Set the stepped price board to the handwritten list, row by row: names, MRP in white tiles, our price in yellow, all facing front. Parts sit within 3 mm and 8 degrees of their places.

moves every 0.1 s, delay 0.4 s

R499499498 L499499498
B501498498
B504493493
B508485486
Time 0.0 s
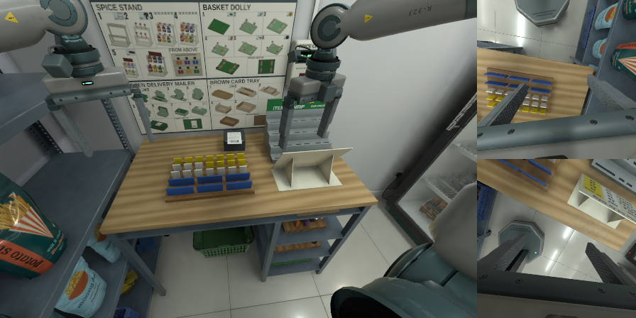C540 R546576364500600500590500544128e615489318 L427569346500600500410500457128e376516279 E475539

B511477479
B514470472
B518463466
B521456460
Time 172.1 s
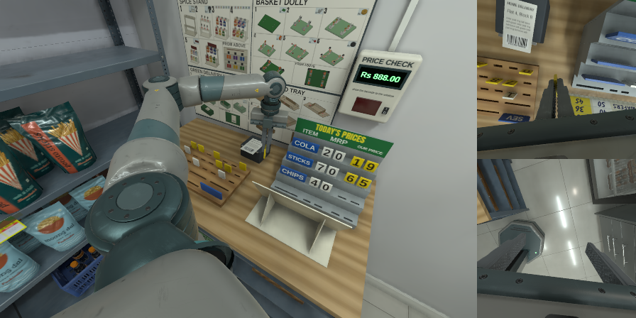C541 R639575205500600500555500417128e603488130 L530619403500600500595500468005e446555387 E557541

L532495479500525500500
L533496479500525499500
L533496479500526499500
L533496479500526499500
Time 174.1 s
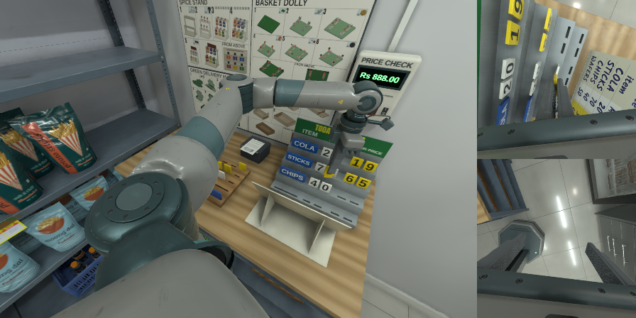C541 R639576205500600500555500417128e603488130 L584617370500600500479500402005e501554387 E557541

L516523489500516499500
L512532491
L507533494
L503527498
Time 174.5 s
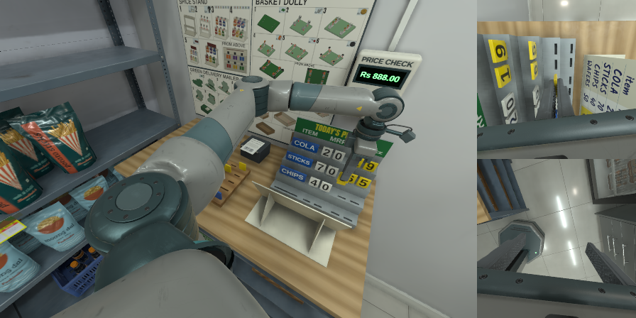C541 R639575205500600500555500417128e602488130 L593620364500600500453500412005e510554384 E557541

L501517499
L499508500500500500500
hold
hold
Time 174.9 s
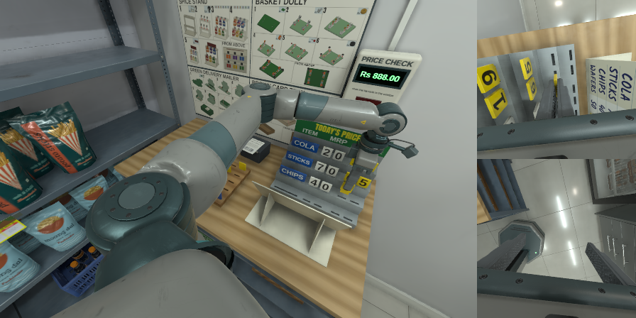C541 R639575205500600500555500417128e602488130 L597630362500600500447500415005e513559382 E557541

hold
hold
hold
L498499500
hold
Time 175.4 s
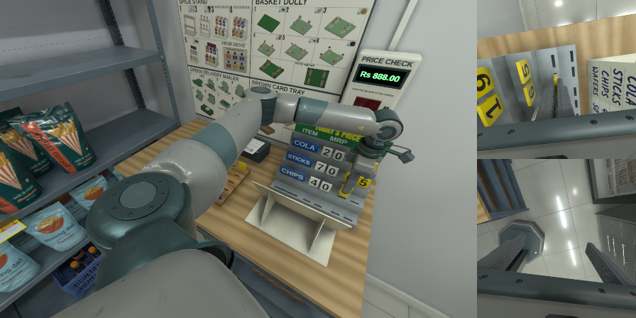C541 R639575205500600500555500417128e602488130 L597632362500600500447500415005e513560382 E557541

hold
L499502501
L499506501
L499510501
L499512500
L499511500
L499509500500500500513
hold
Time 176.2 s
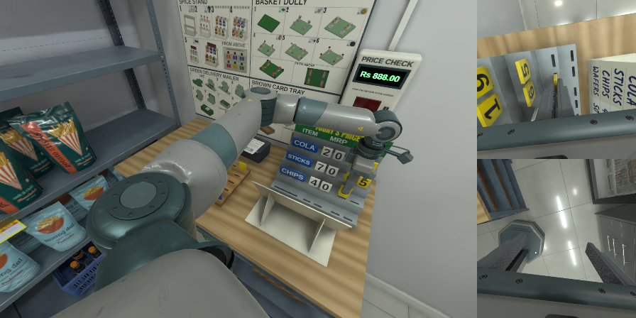C541 R639575205500600500555500417128e602488130 L597634362500600500447500415005e513561382 E557541

hold
hold
hold
hold
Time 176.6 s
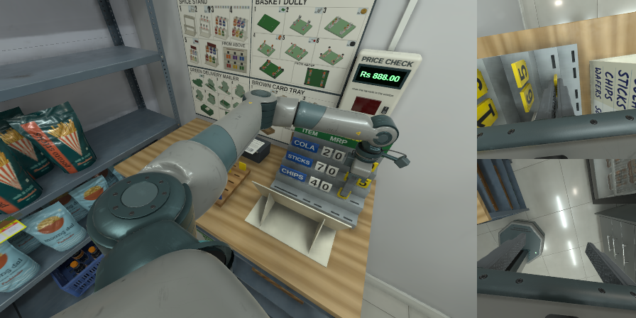C541 R639575205500600500555500417128e602488130 L597637362500600500447500415005e514563382 E557541

hold
hold
L498498500
L498492500
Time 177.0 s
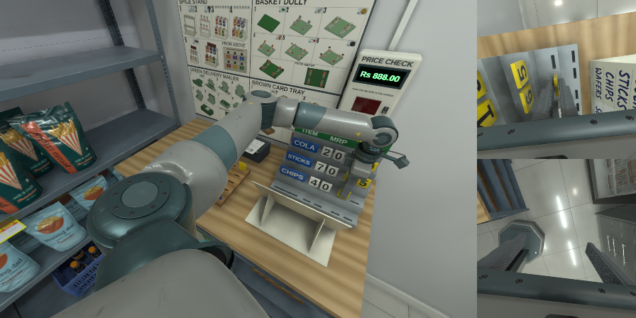C541 R639575205500600500555500417128e602488130 L597637362500600500447500415018e514563382 E557541

L496484501
L486475508
L472472517
L457476527
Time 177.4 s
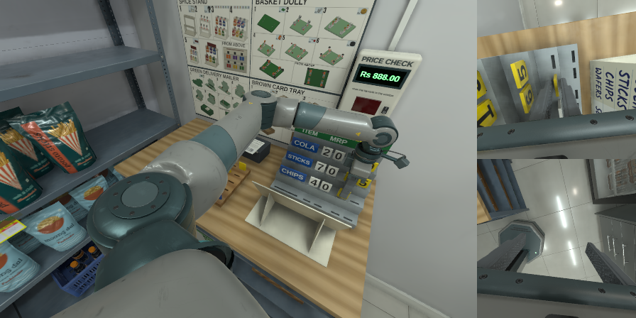C541 R639575205500600500555500417128e602488130 L596637362500600500447500415018e513563382 E557541

L446485534
L440493538e442495516
L439497539500500500503e438494514
L438499539
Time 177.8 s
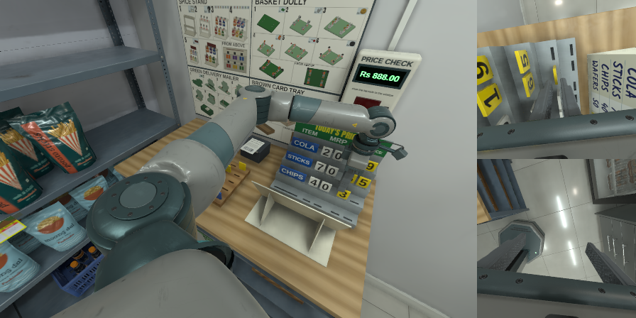C541 R639575205499600500555500417128e602488130 L590629367500600500447500415018e506559385 E557541

L438499538
L438499538
L438500538
L438501538
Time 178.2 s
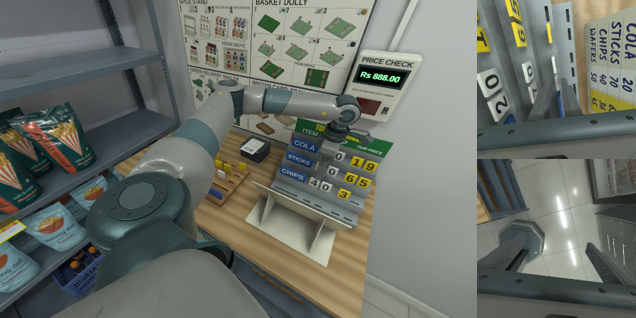C541 R639575205499600500555500417128e603488130 L571627379501600500447501415021e485557390 E557541

L438501538
L437502537
L437503537500500501503e449497492
L437504536
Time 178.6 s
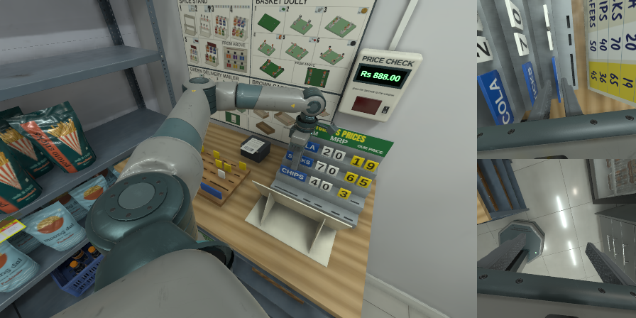C541 R639575205500600500555500417128e603488130 L551627391501600500447501415021e465557390 E557541

L437504536
L437505535
L437506535
L437506535
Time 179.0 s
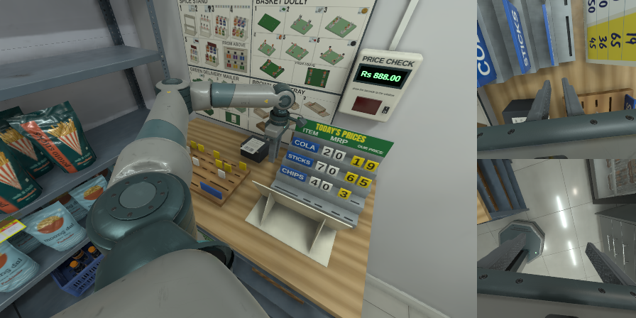C541 R639575205500600500555500417128e603488130 L531629404500600500447500415024e447557387 E557541

L437506535
L437507535
L437507535
L436507534
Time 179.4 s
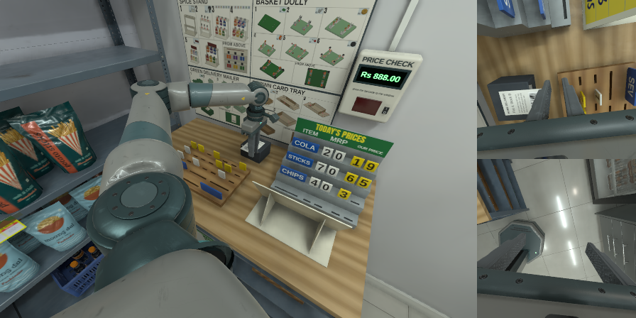C541 R639575205500600500555500417128e603488130 L510631415500600500446500416024e432557383 E557541

L436507534
L437506534
L437506534500500500503
L437506534
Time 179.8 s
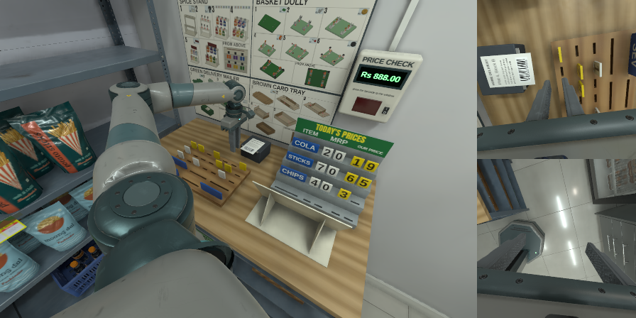C541 R640575205500600500555500417128e603488130 L490634427500600500446500416024e421556377 E557541

L437507534
L436507534
L438507534
L441508532
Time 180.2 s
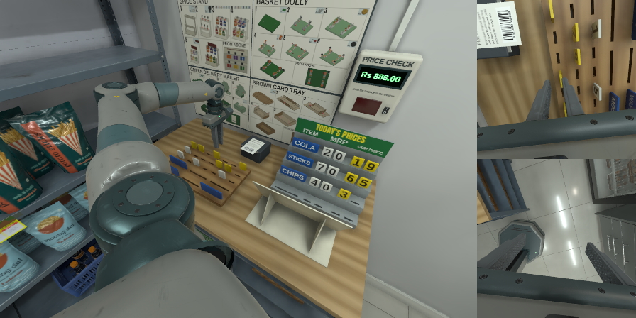C541 R640575205500600500555500417128e604488130 L470636438501600499446500416027e415555374 E557541

L448509528
L461510521
L475510513
L487507506
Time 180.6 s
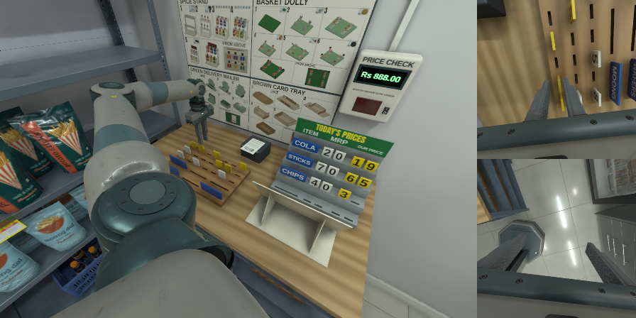C541 R640575205500600500555500417128e604488130 L449639449501600499446499416027e414555373 E557541

L494503502
hold
hold
L500499499501500500500
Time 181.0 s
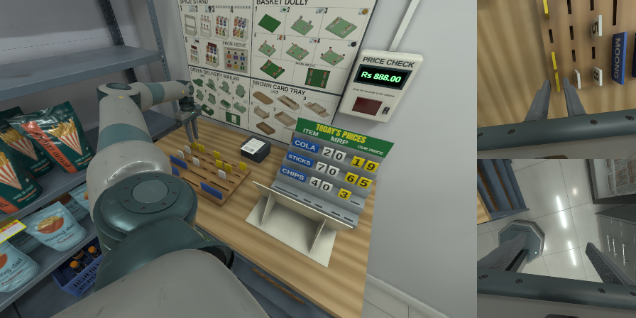C541 R640575205500600500555500417128e604488130 L439643455501600499446500416027e417556375 E557541

hold
hold
hold
L499506498
L500513498
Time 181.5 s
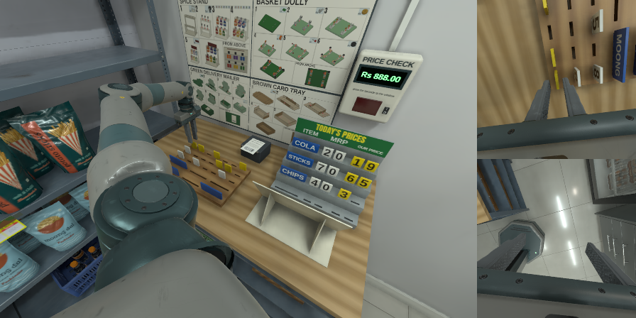C541 R640575205500600500555500417128e604488130 L438643455500600500446500416027e417556375 E557541

L500519498
L501519498
L499513498
L500506498
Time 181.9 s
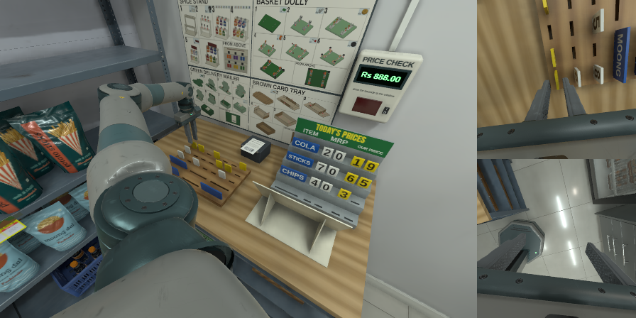C541 R640575205500600500555500417128e604488130 L438645455500600500447500416027e417557375 E557541

hold
L500499498500500500473
hold
hold
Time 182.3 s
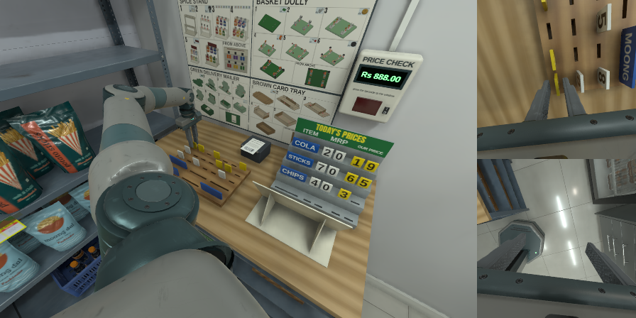C541 R640575205500600500555500417128e604488130 L438651455500600500446500416027e418558376 E557541

hold
hold
hold
L499497499
L499490499
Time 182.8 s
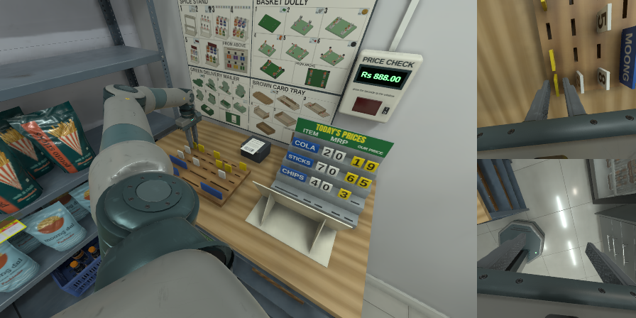C541 R640575205500600500555500417128e604488130 L439651455500600500446500416008e418558376 E557541

L500480499
L503463497
L506451494501499500500
L512450490500495500500
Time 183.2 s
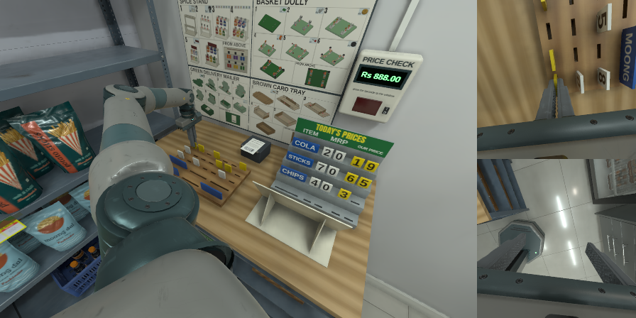C541 R640575205500600500555500417128e604488130 L439651455500600500446500416005e418558376 E557541

L519457487500490500500
L526467483500484500500
L532475480500480500500
L538481476499477500500
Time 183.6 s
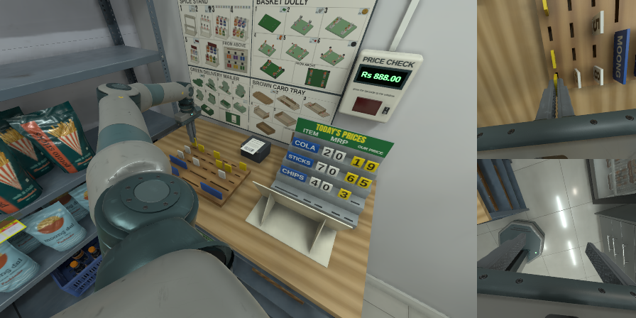C541 R640575205500600500555500417128e604488130 L440639454500600500447501415005e414555373 E557541

L543486472499476500500
L546490471499476500500
L546492470500475500500
L546493470500475499500
